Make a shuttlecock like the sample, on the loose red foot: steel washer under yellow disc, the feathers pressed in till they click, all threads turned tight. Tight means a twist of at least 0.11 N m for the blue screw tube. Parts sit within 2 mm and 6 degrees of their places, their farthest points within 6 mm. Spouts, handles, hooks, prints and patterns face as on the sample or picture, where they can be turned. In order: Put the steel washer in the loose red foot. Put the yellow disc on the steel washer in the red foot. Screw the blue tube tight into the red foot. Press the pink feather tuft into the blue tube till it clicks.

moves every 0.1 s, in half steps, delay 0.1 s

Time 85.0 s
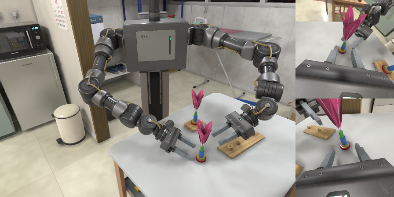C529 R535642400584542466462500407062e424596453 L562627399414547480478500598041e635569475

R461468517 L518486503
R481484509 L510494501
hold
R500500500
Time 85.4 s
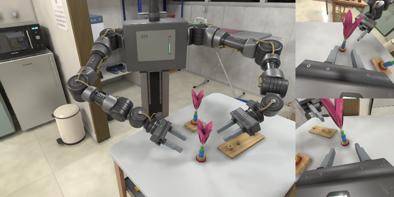C529 R530638402584542466463500407062e417593454 L565625400414547481478500598041e637568476

hold
hold
hold
hold
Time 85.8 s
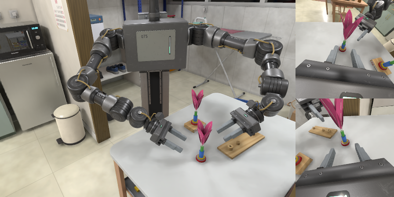C529 R530637402584542466463500407062e417593454 L565625400414547481478500598041e637568476

hold
hold
hold
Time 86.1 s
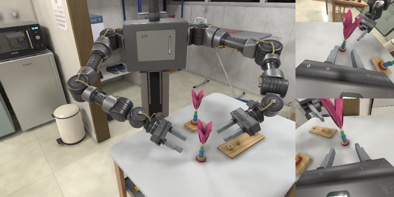C529 R530637402584542466463500407062e417593454 L565625400414547481478500598041e637568476

hold
hold
hold
hold
hold
hold
hold
hold
hold
hold
hold
R500500500
done
